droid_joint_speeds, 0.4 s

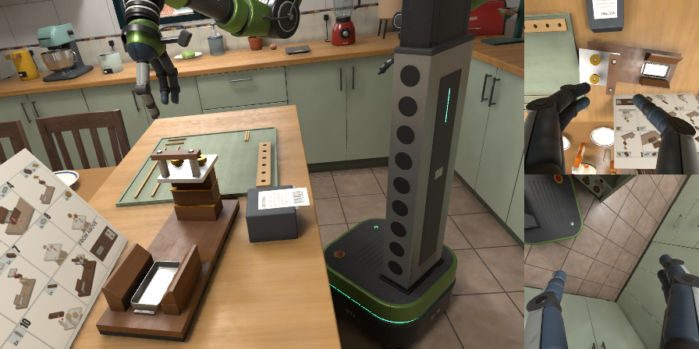R joints 2 -53 126 0 -89 0, 150 -222 954, 42 -2 -91, 91 -4 42, 126, tips 0 -75 146, 12 74 147, -12 74 147. L joints 96 36 81 -22 -85 -148, -22 839 1192, 1 -2 -100, -67 74 -2, 60, tips 0 39 145, 12 -38 146, -12 -39 147. Torso joints 835. Base. Camera -705 1107 1386, 72 -51 -47, -62 -77 -11

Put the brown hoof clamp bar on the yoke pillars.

done
